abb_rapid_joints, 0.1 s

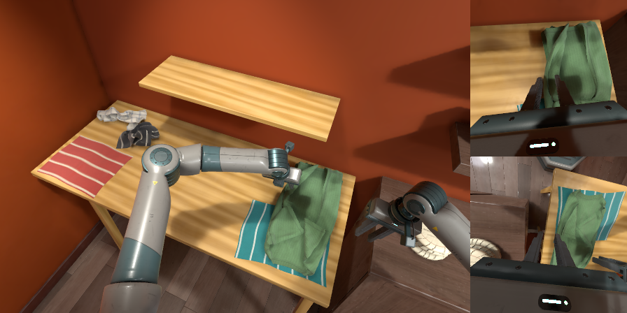R joints 94 43 -77 102 -82 92 -120, 622 -193 171, 8 20 -98, 0 98 20, 30. L joints 100 27 -103 90 78 -64 70, 768 93 95, 44 -13 -89, 1 -99 14, 32. Torso joints 590. Base. Camera 70 13 983, 62 26 -74, 41 -91 2
T_ROB_R: MoveAbsJ [94.0,43.0,-76.7,101.7,-82.4,92.5,-119.6], vmax, fine, tool0;
T_ROB_R: g_MoveTo 29.6;
T_ROB_L: MoveAbsJ [100.5,26.7,-103.0,89.8,78.0,-63.6,70.1], vmax, fine, tool0;
T_ROB_L: g_MoveTo 32.3;
Set_torso [590.0];
Set_base [0.0,0.0,0.0];

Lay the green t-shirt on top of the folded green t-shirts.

T_ROB_L: MoveAbsJ [99.3,28.2,-102.4,90.4,77.2,-61.2,70.2], vmax, fine, tool0;
